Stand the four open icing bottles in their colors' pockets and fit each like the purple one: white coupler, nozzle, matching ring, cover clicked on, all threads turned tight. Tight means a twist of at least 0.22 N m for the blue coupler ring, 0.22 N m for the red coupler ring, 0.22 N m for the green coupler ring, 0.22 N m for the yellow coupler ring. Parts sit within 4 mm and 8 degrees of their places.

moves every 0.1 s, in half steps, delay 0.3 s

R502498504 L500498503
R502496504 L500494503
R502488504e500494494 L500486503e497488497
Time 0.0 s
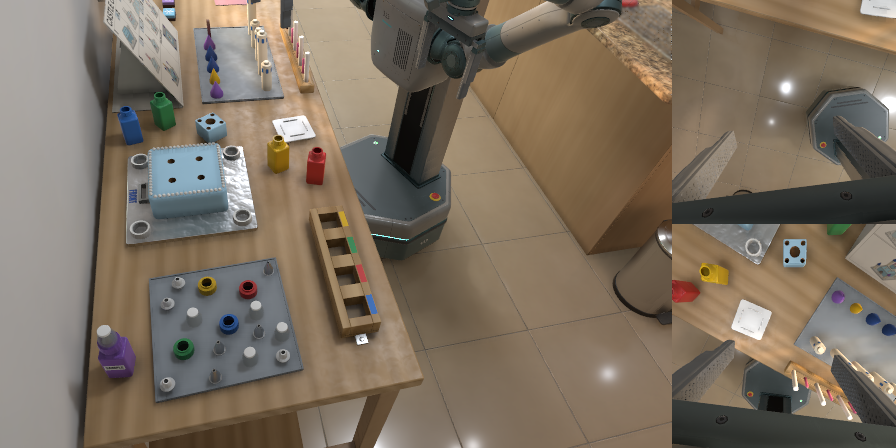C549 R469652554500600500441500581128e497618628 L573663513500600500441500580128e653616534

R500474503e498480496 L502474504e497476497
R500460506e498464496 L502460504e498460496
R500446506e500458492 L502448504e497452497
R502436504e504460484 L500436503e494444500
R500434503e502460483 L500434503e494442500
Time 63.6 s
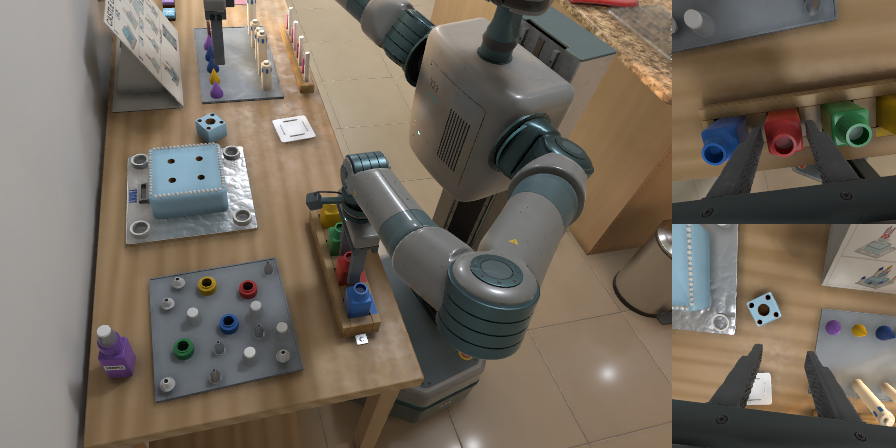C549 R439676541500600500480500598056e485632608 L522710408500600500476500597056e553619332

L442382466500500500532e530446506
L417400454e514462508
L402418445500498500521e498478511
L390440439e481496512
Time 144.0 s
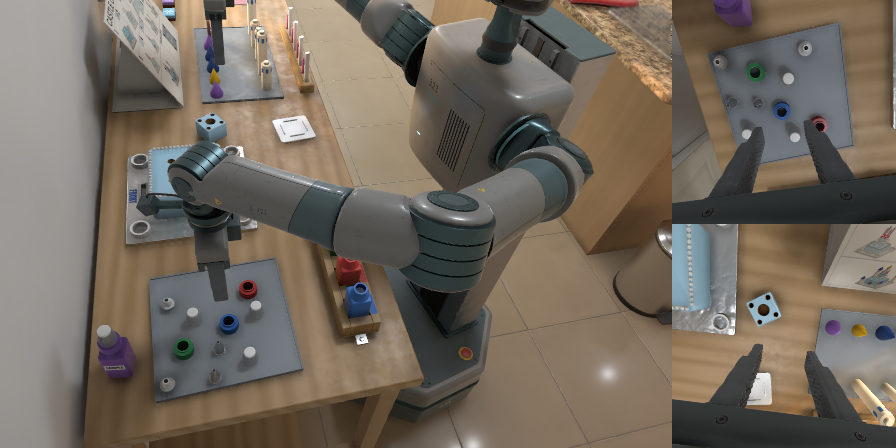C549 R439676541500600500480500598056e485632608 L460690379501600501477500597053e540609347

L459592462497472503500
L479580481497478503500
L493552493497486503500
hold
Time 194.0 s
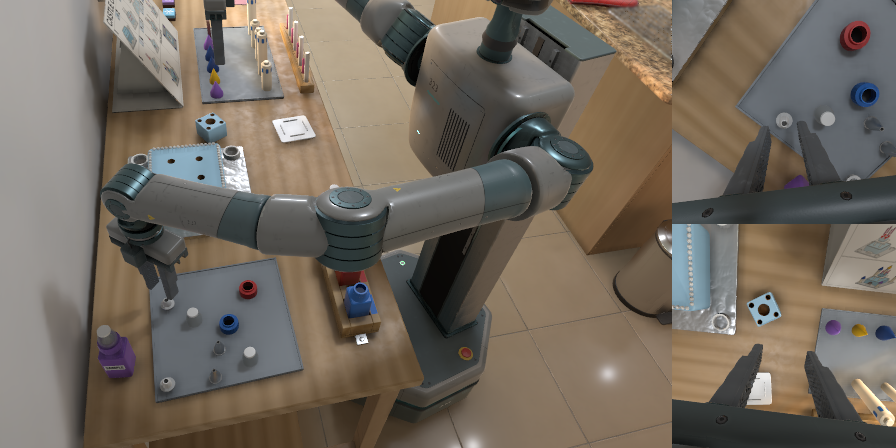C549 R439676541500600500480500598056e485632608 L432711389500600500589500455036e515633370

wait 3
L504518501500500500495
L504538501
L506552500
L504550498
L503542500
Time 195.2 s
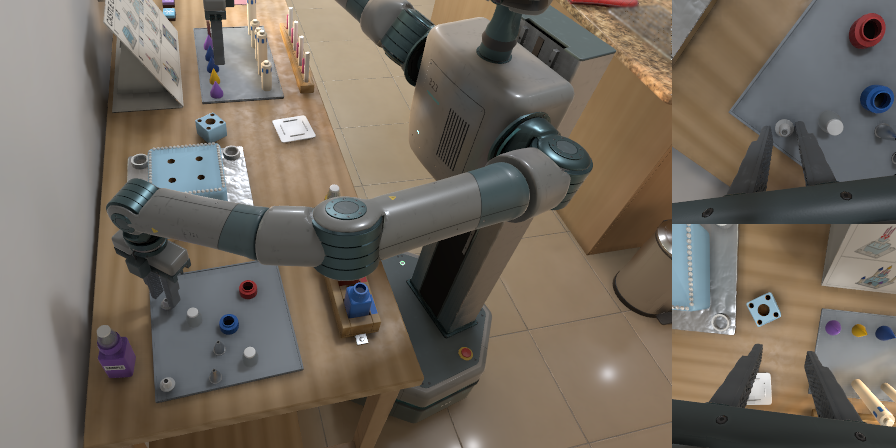C549 R439676541500600500480500598056e485632608 L432720389501600500590500455031e514639369

L504498498500500500469
hold
hold
hold
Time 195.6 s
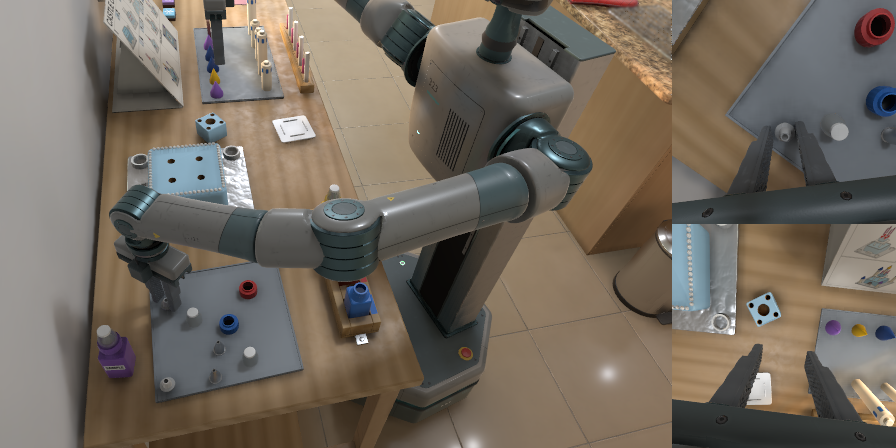C549 R439676541500600500480500598056e485632608 L432723390500600500589500455031e514639370

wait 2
L503472500
L504444501
L513408501500496500500
L527390506500490500500e519434485
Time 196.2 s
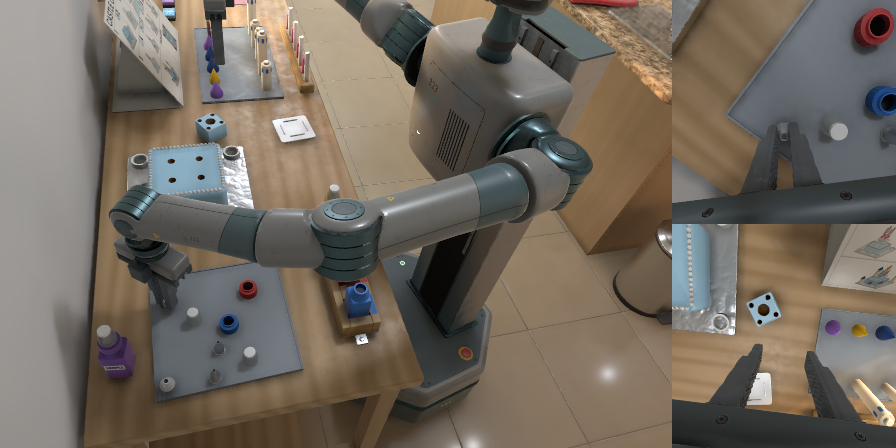C549 R439676541500600500480500598056e485632608 L432722389501600500589500455014e514640370

L548384509500486500500e535422467
L571392511500482500500e545422454
L593408518501482499500e556426445
L607422520501482499500e563432441
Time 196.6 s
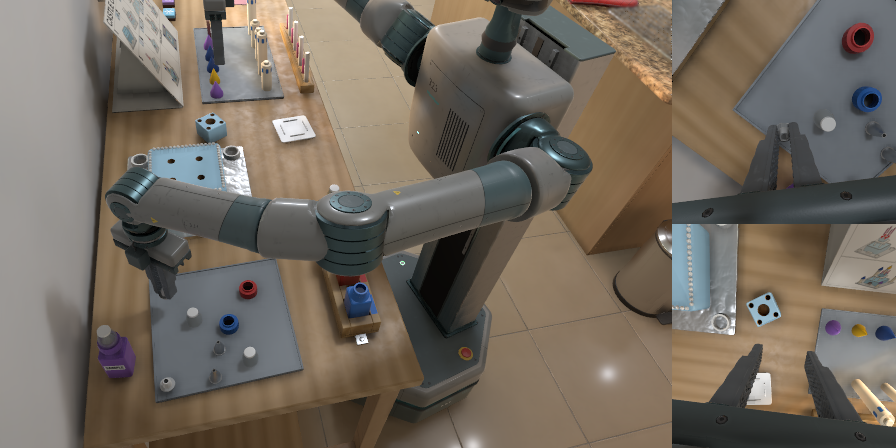C549 R439676541500600500480500598056e485632608 L433710390500600500590500457014e516632368

L617438524501480499500e568438441
L624450525501480499500e568448443
L628462526501480499500e567454448
L631470526501480499500e567460451
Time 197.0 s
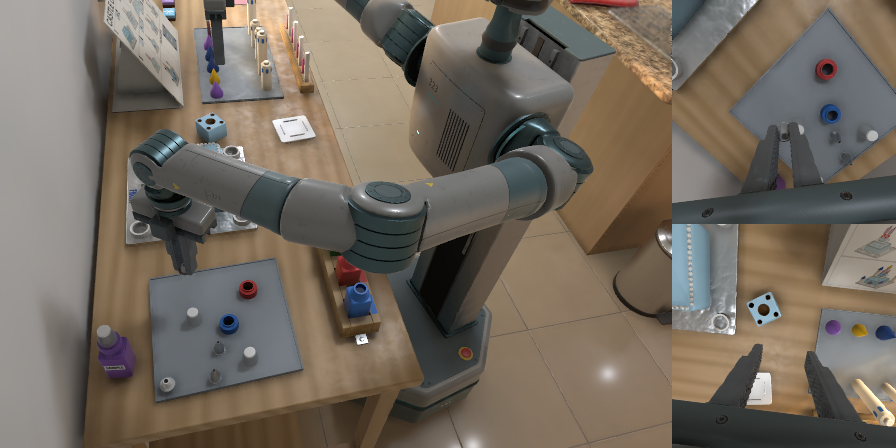C549 R439676541500600500480500598056e485632608 L446694393499600500594501467014e525618358

L634478526503480497500e565464456
L636484527503480497500e564468461
L636488527501480496500e562470465
L636490527500480497500e560472468
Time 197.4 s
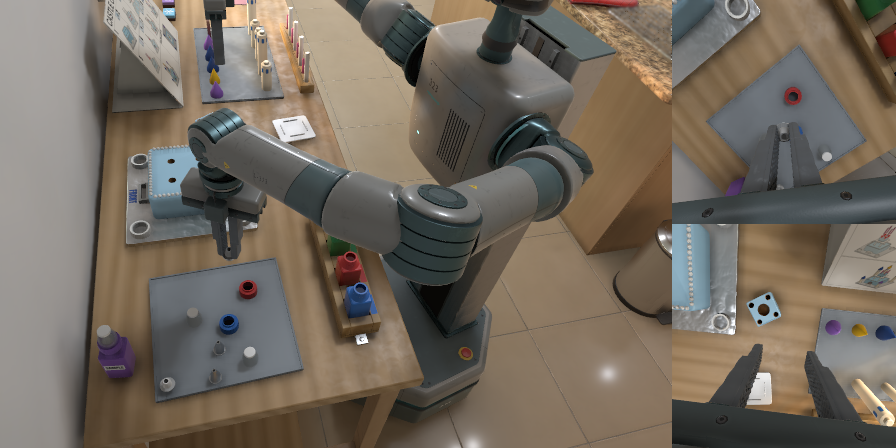C549 R439676541500600500480500598056e485632608 L467686397499600499598501478014e538609349

L634494526501482499500e558474472
L634496526501482499500
L633498527501480499500
L630500527501480499500
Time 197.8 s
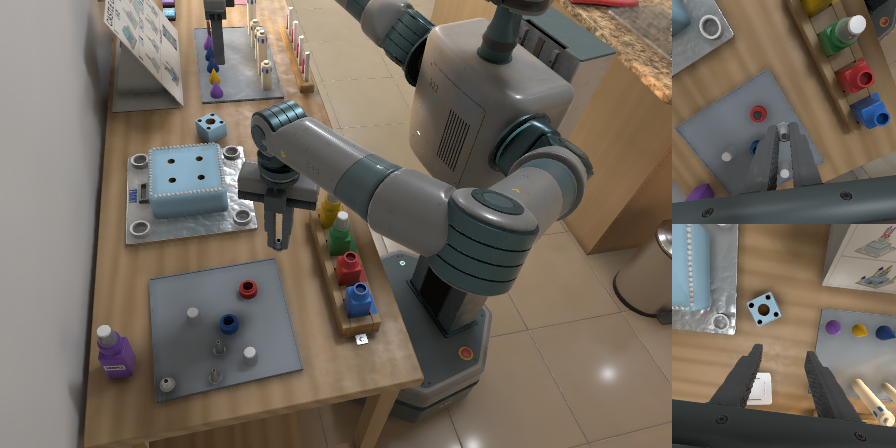C549 R439676541500600500480500598056e485632608 L492684402499600500600501491014e552601341

L611500524501484499500e539482487
L587500518501488496500e529484492
L553500511
hold
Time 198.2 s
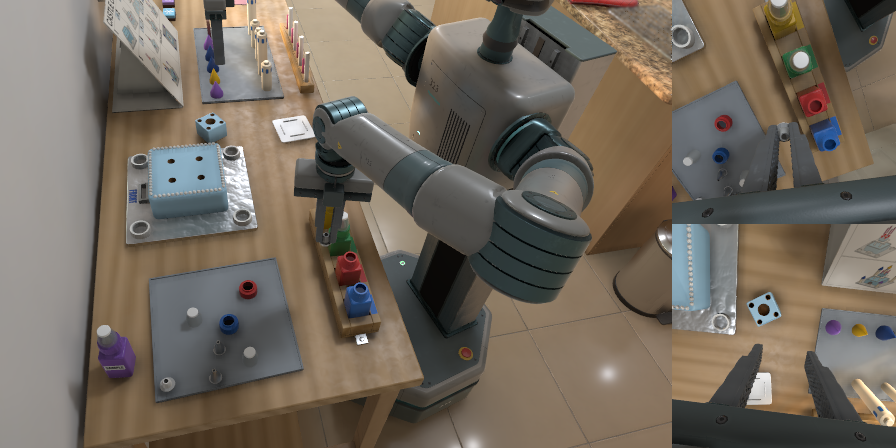C549 R439676541500600500480500598056e485632608 L511684406499600500600501501014e559598338

L510500501
hold
hold
hold
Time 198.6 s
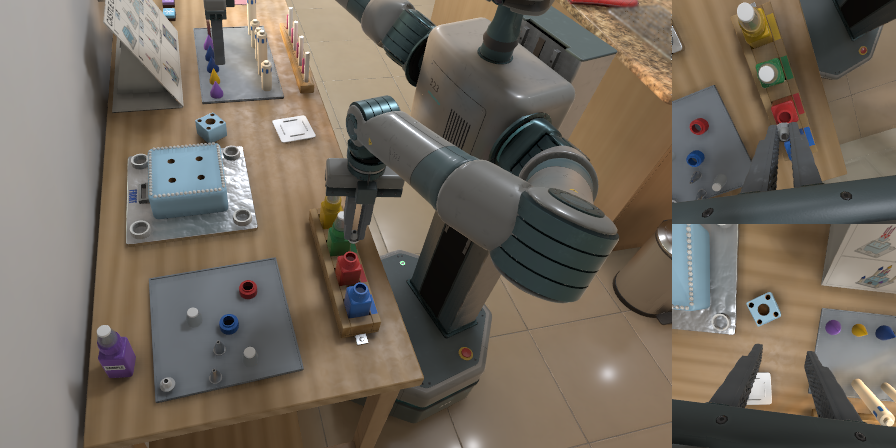C549 R439676541500600500480500598056e485632608 L522684408500600500600500506014e563596337

L503522500
L503542503
L503556503
L501554501
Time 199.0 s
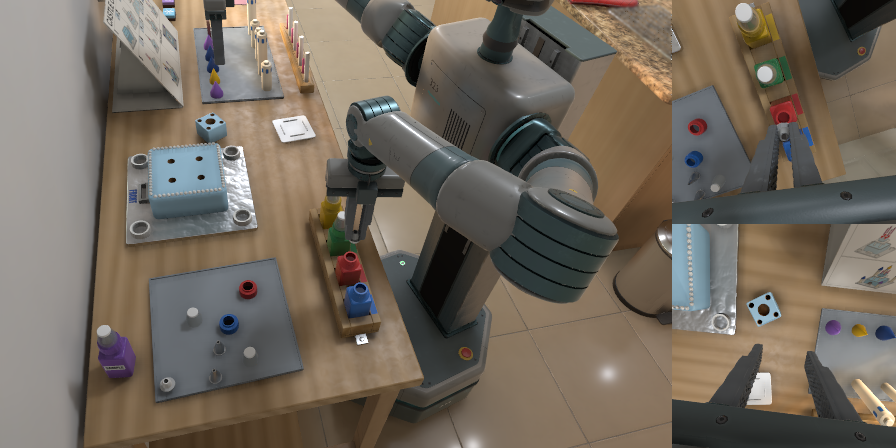C549 R439676541500600500480500598056e485632608 L522684408501600500600499506014e563596337

L503546500500500503500
L503540500e484520499
L503536500
L503532500
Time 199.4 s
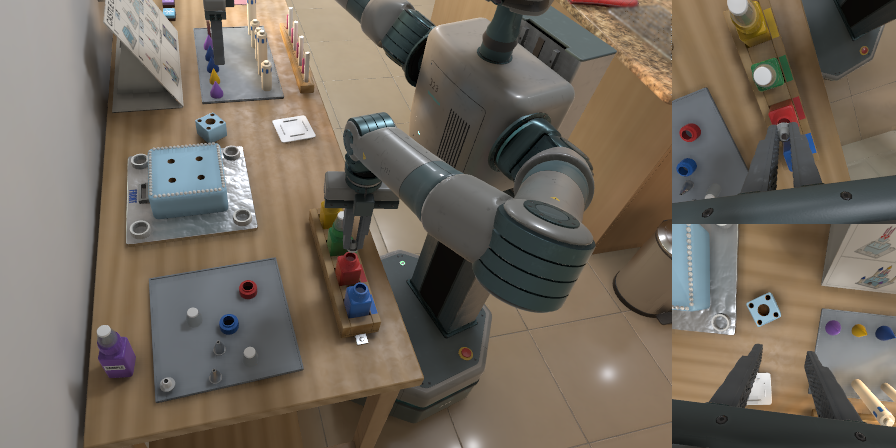C549 R438676541500600500480500598056e485632608 L522694409501600500600499506014e559602336

L504522498
L503510500
hold
hold
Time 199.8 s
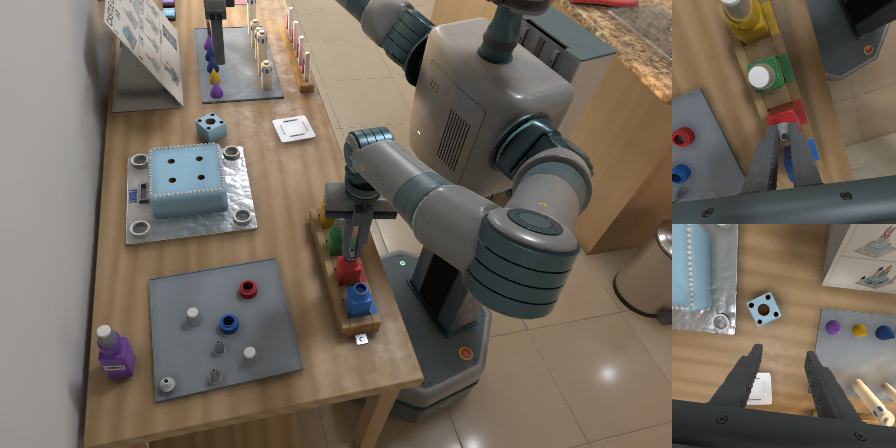C549 R439676541500600500480500598056e485632608 L522700409500600500600500506014e557604336

L503498500500500500513
hold
hold
hold
hold
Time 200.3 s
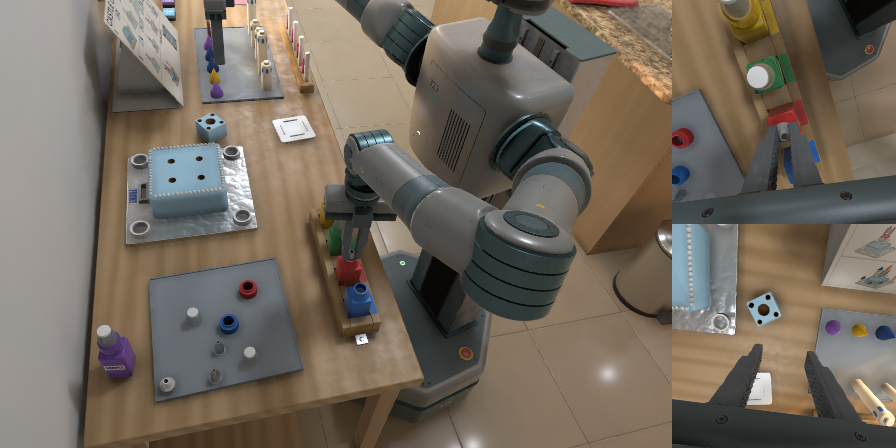C549 R439676541500600500480500598056e485632608 L522700409500600500600500506025e557605336

L501494499
L501472499
L495452493500498500500
L466452474500494500500
L434466450500488500503e515500492
L407484433500482500500e504514490
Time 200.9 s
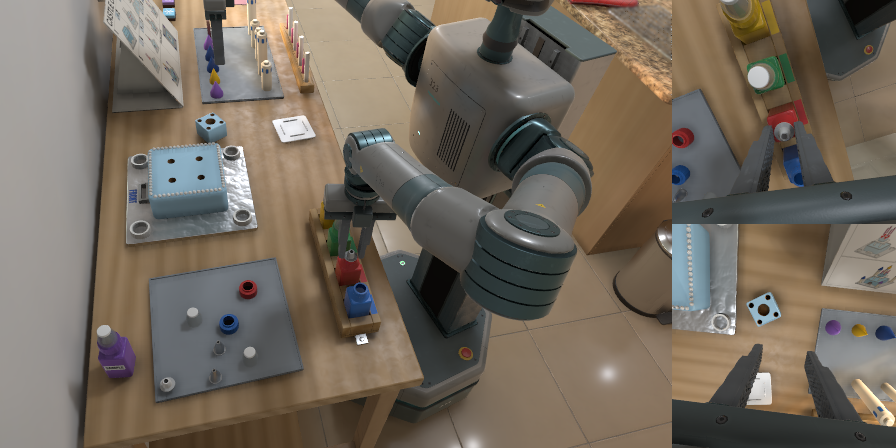C549 R439676541500600500480500598056e485632608 L522699409500600500600500506027e557604336

L397494426500478500500e494516495
L394498424500476500503e484520499
L395500425499476501505e478520504
L394500424499476501500e472520507
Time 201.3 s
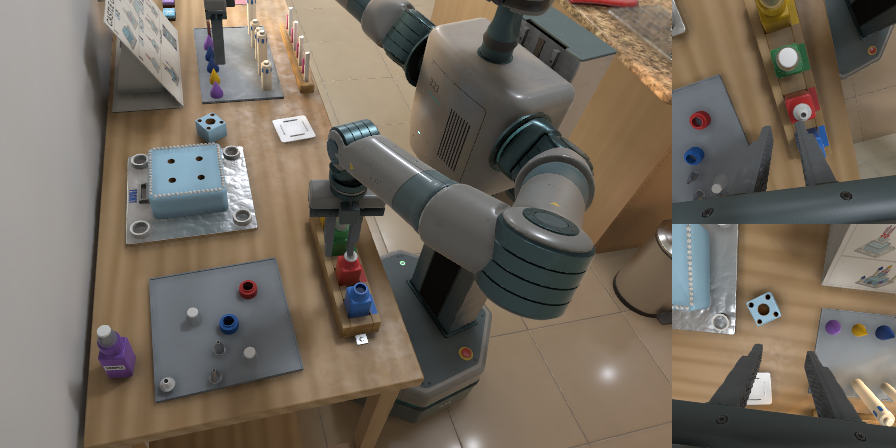C549 R439676541500600500480500598056e485632608 L513692403500600500599500512030e560603335

L394502424499476501500e465520511
L394506424499476501500e460524514
L394512424499474501500e454528517
L395520425499474501500e447534522
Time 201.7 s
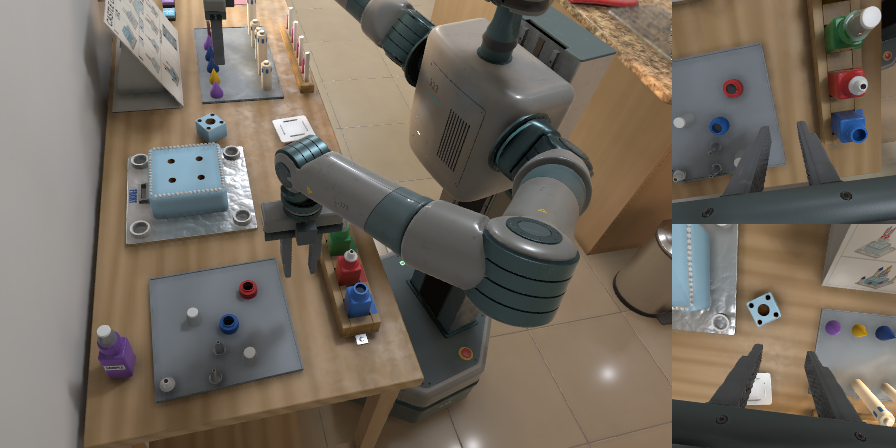C549 R439676541500600500480500598056e485632608 L495692390501600501597499526035e557606335

L398534428497474503500e443542524
L410556436497476503500e443550524
L424574446497476503500e448556520
L452580464499480501500e458552516
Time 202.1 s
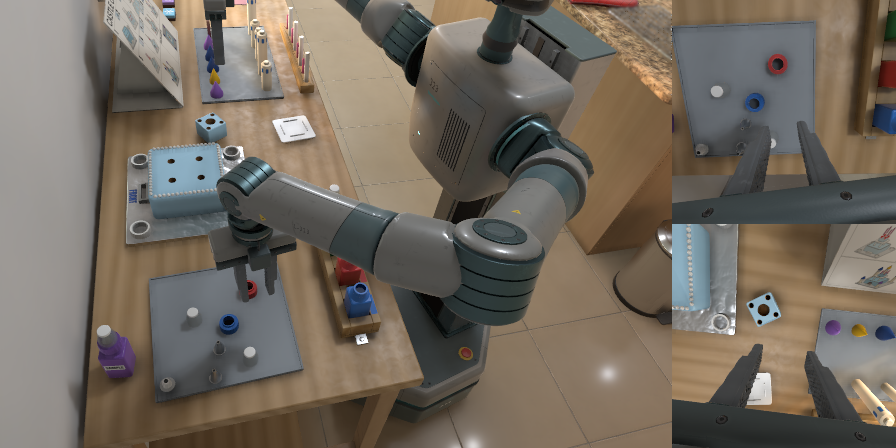C549 R439676541500600500480500598056e485632608 L476694377501600501592499540035e550610338

L474570481499484501500
L493546493
hold
hold
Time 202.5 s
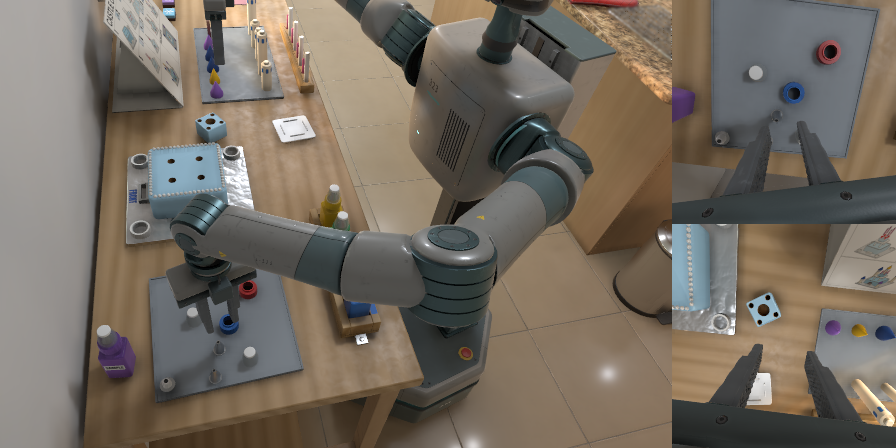C549 R439676541500600500480500598056e485632608 L462704368501600501586499552035e541619341

hold
hold
L501522499
L501546499
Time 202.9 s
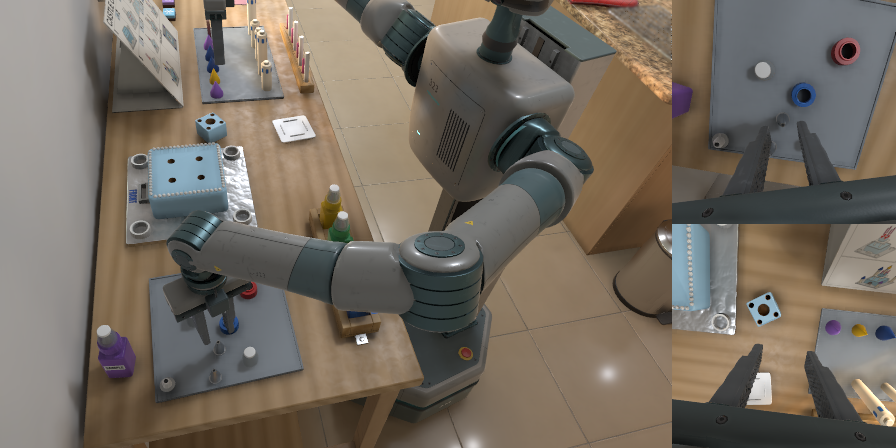C549 R439676541500600500480500598056e485632608 L461710367501600500583499555035e540622341

L501564499
L501564499
L503556500e489530503
L503542500
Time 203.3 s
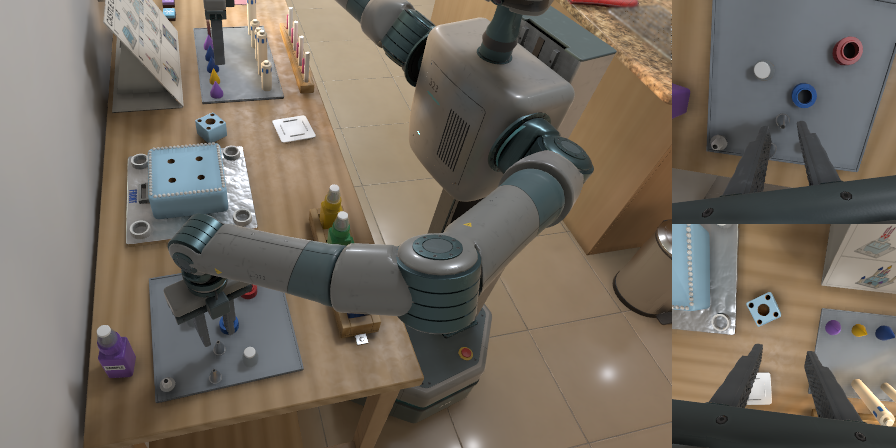C549 R439676541500600500480500598056e485632608 L461713367501600500583500555035e539624341

L503524500
L503510500
hold
L503498500501500501465
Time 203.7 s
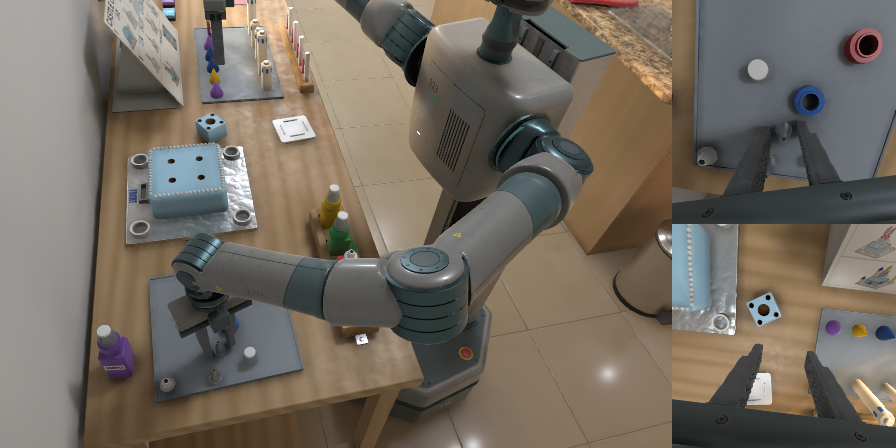C549 R439676541500600500480500598056e485632608 L461724367501600500583500555035e538629341

L503498500
hold
hold
hold
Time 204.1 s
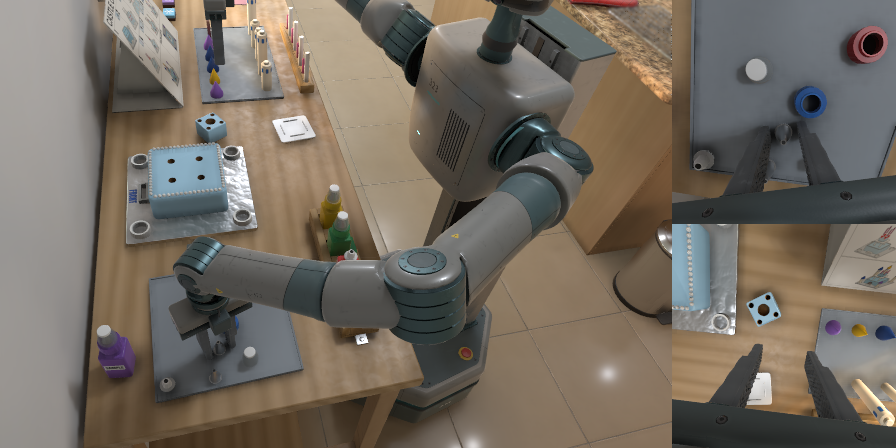C549 R439676541500600500480500598056e485632608 L461725367500600500583500555028e538630341

hold
L503470500
L506440500500498500500
L512402505499490501500e516444501
L523382513500482500500e521432501
L541376527500474500500e531422499
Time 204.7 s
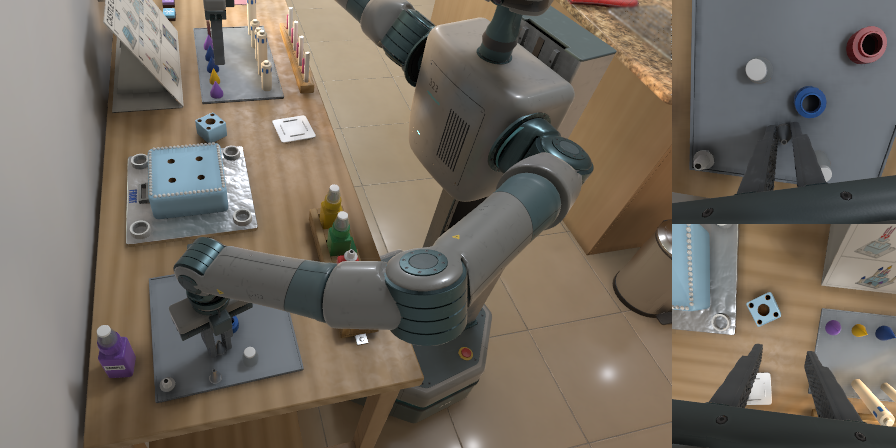C549 R439676541500600500480500598056e485632608 L461723367500600501583500555018e539628341

L561384540501470499500e539424496
L581402553500466500500e548426492
L596420561501466499500e553428492
L606438568501466499500e553438492
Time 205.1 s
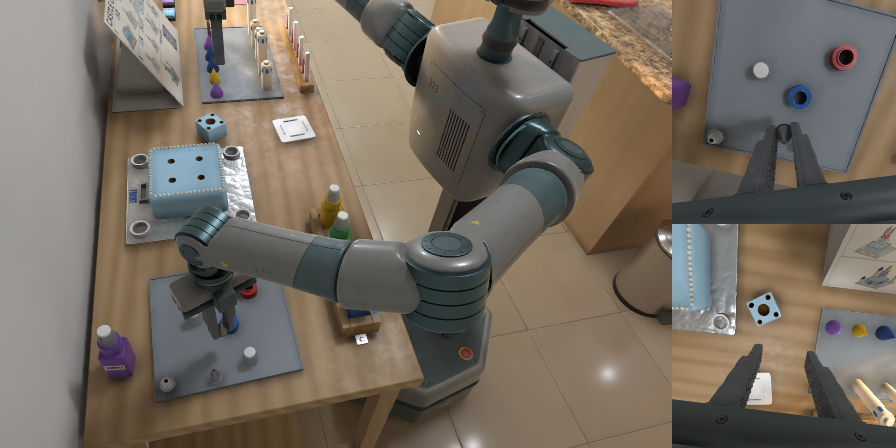C549 R439676541500600500480500598056e486632608 L465704370499600500577501564018e545615340

L613452572501466499500e549446494
L618466576500466497500e545452495
L618476579501466499500e541454500
L619484580503466497500e535458503
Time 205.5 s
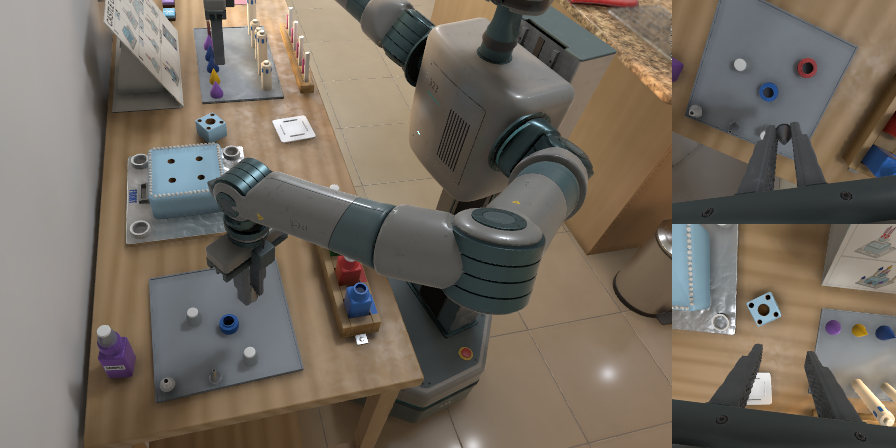C549 R439676541500600500480500598056e485632608 L480691380499600500563501578018e554603338

L621490579503464497500e531458507
L621494579503464497500e525460512
L618498576501466499500e519458518
L602500567501472499500
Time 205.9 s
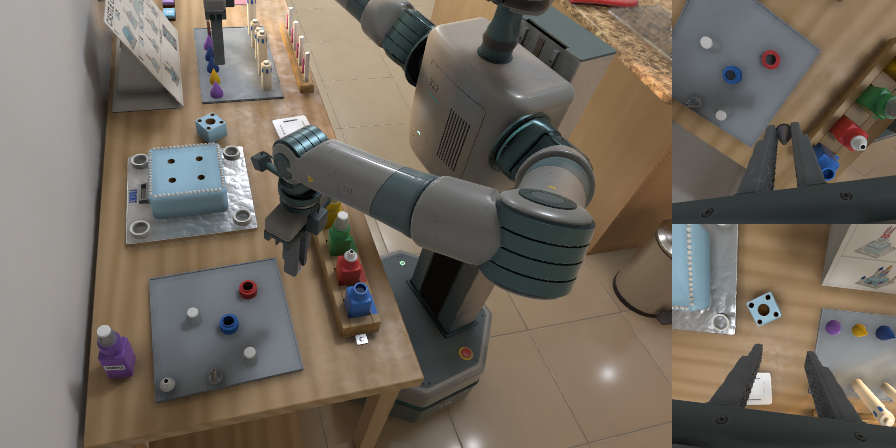C549 R439676541500600500480500598056e485632608 L500687393499600499546501589018e562595339

L580500552501478499500
L549500532501486499500
hold
hold
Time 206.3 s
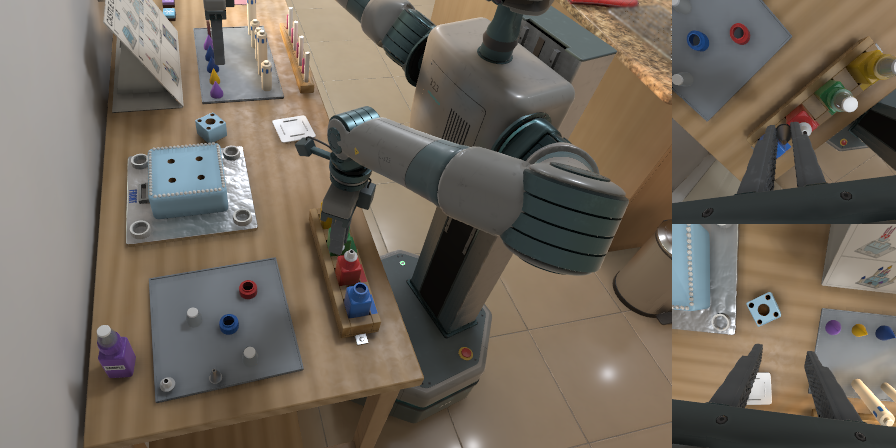C549 R439676541500600500480500598056e485632608 L516686404499600499530501595018e565589341

hold
hold
L503522500
L503544500
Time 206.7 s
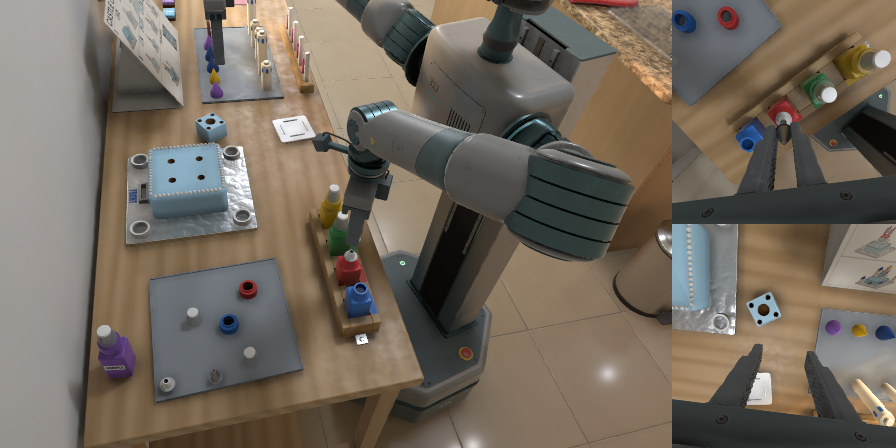C549 R439676541500600500480500598056e485632608 L522686409500600500524500597018e565587342

L503558500
L501556499e469526501
L501548499
L503540500
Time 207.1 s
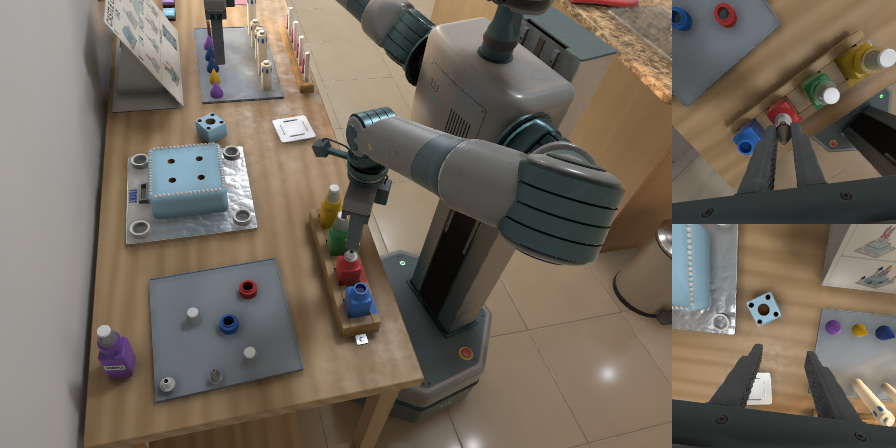C549 R439676541500600500480500598056e485632608 L522692409500600500524500597018e562590342

L503536500
L503532500
L504528501
hold
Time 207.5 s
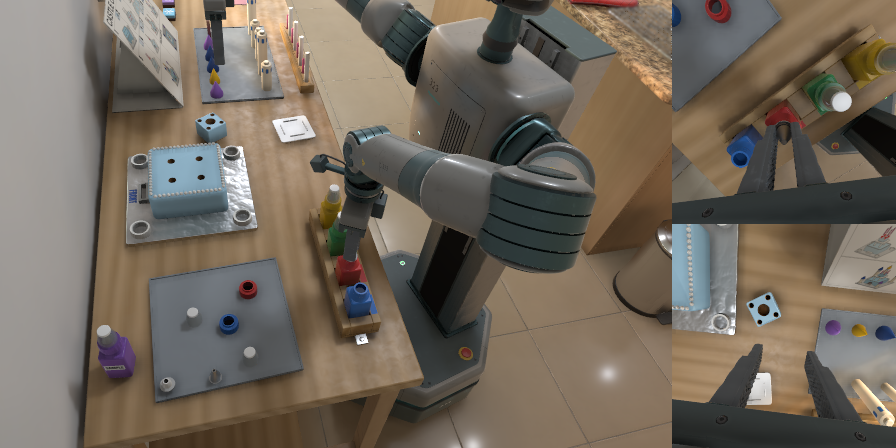C549 R439676541500600500480500598056e485632608 L522699409500600499524501597019e558593342

hold
hold
L503510500501500499513
L503500500
L503496500
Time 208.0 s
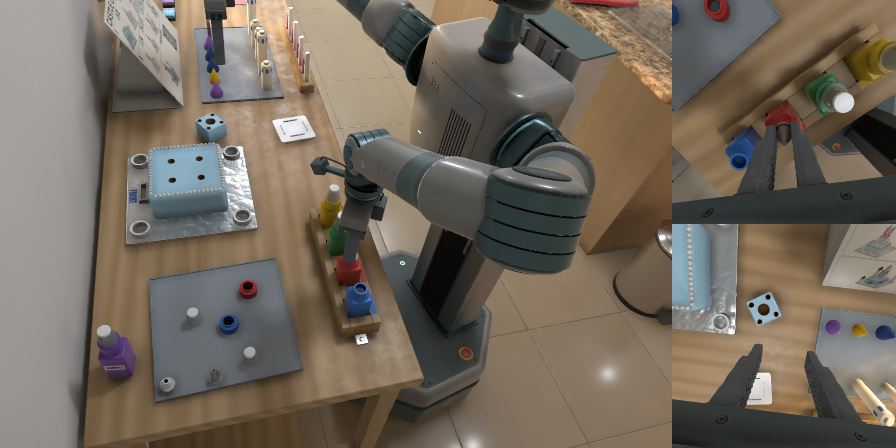C549 R439676541500600500480500598056e485632608 L522700409500600499524501597019e557593342

hold
hold
L504492498
L501474499
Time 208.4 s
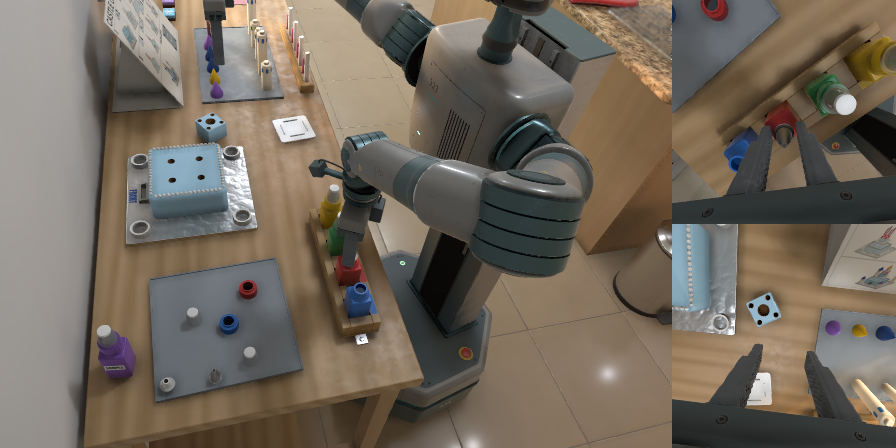C549 R438676541500600500480500598056e485632608 L522701409501600500525500597032e557594342

L497450497501498501503
L484432496501490501500e529464510
L466432493500480500508e519466515
L436450490500470500500e494476521
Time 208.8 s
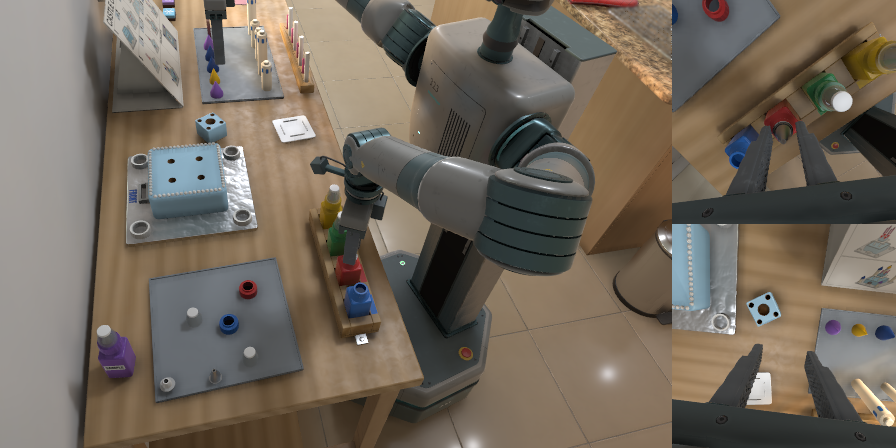C549 R439676541500600500480500598056e485632608 L522699409500600500525500597032e558593342

L412474487500462500505
L397492481500456500500
L393500480499454501504
L395500482499454501500
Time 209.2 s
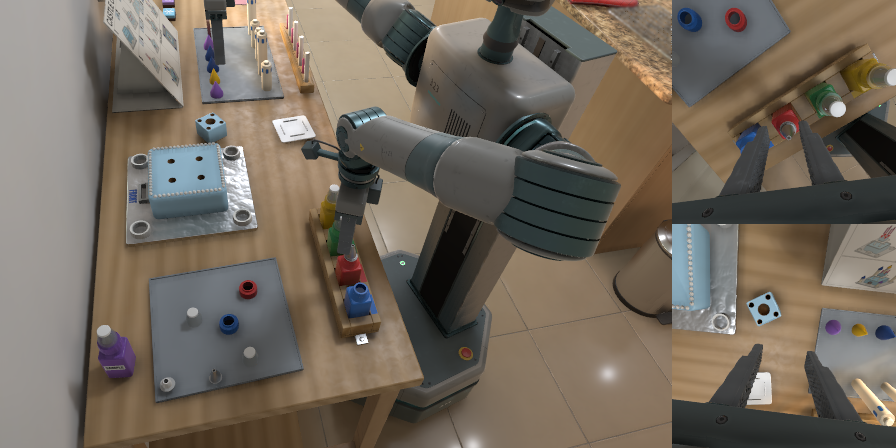C549 R439676541500600500480500598056e485632608 L517688408500600500515500599040e562587344

L396502483499456501504e443512535
L396510483499456501500e442516536
L397522481500456503500e439522536
L404540483500454503500e436532534
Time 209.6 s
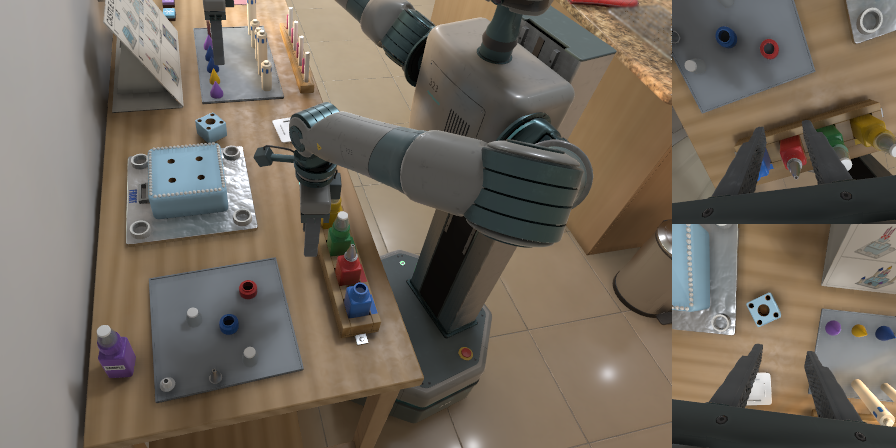C549 R438676541500600500480500598056e485632608 L499687405501600500489500599049e554589348

L414558484500454503500e436540531
L434578488499456501500e439546528
L456590492499456501500
L476586497499462501500e458554507
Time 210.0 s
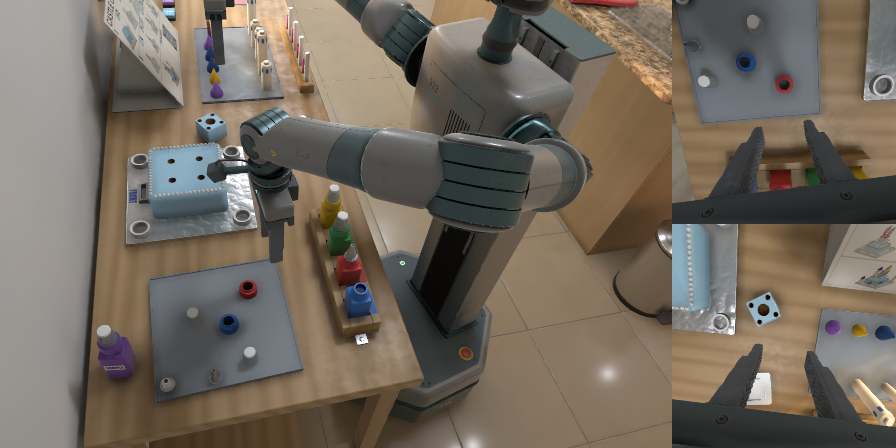C549 R439676541500600500480500598056e485632608 L481690402501600500464500593053e544592354

L491572498500470503500e471556493
L499544499500482503500e484544488
hold
L501504499
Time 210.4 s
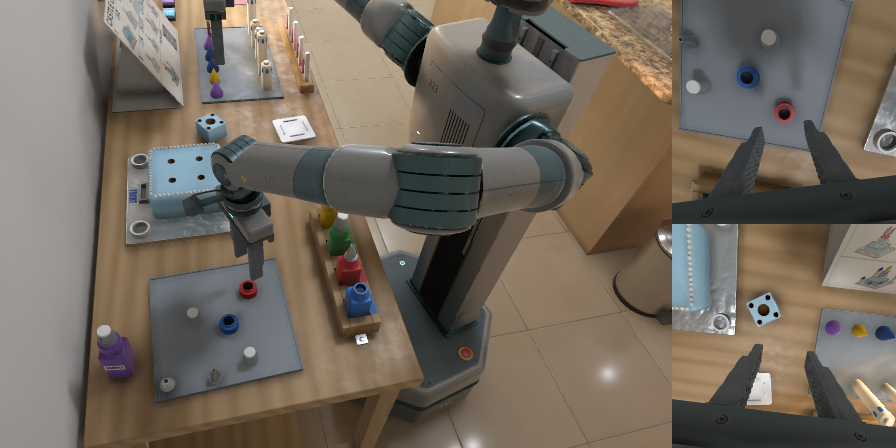C549 R438676541500600500480500598056e485632608 L471704401501600500441501581053e535600358

hold
hold
L503522500500500500497
L503546500
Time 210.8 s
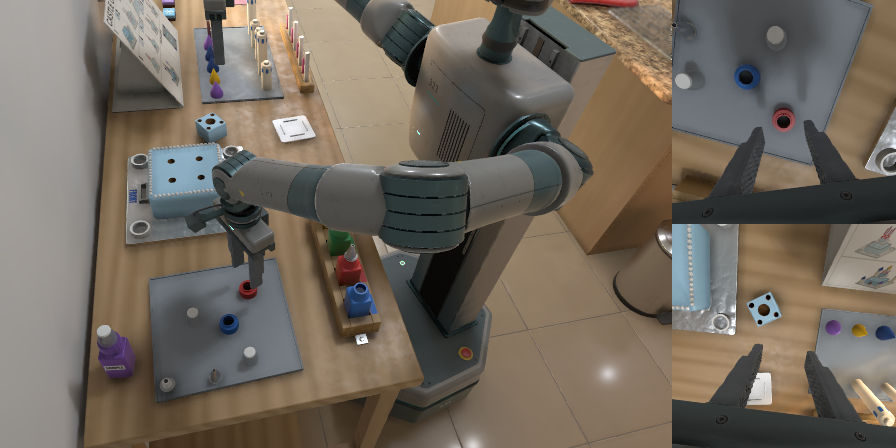C549 R439676541500600500480500598056e485632608 L471710401500600500435500576053e533605356

L503564500
L501564499
L503554497
L504540498
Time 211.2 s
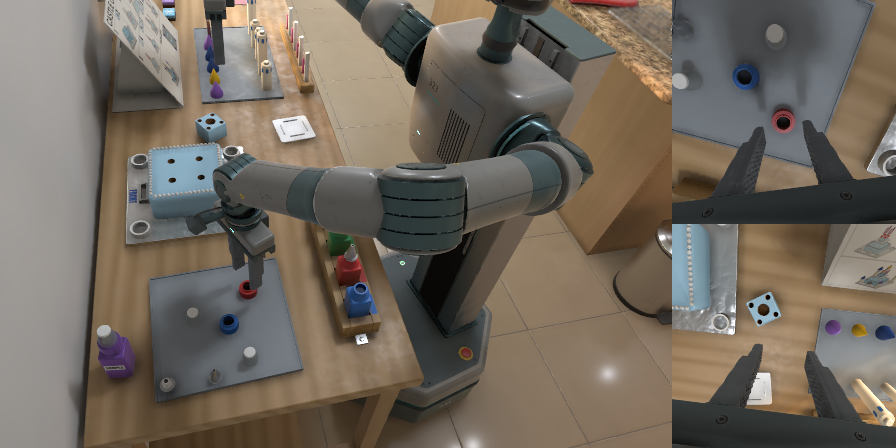C549 R439676541500600500480500598056e485632608 L471713401500600500435500576050e532607356

L504524498
hold
hold
L503498500500500500460
